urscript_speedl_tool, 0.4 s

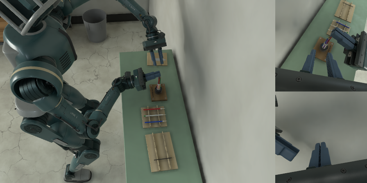R 97 993 886, 94 -32 9, 10 0 -100, 2. L 102 991 965, 22 75 -62, -94 0 -33, 28. Base. Camera 1154, 0 79 62, 100 0 0

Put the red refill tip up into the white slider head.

speedl(in_tool([-0.019, 0.000, -0.006, 0.00, 0.00, 0.00]), a=5) # right
rq_move(198) # right
speedl(in_tool([0.000, 0.000, 0.000, 0.00, 0.00, 0.00]), a=5) # left
rq_move(191) # left
set_base([0.000, 0.000, 0.000])
